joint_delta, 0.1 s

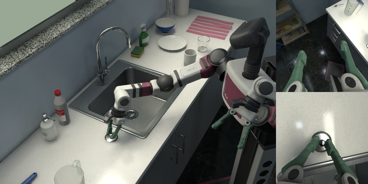R joints 63 16 33 -156 73 -20, 666 -146 935, 37 14 -92, 37 -93 0, 18. L joints 44 135 127 -64 79 68, 300 296 1282, 61 23 -76, 45 -89 9, 100. Torso joints 780. Camera 780 993 2163, -17 -75 -64, -97 25 -3

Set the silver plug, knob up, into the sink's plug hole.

R496503524500520506482 L501499500500501501500
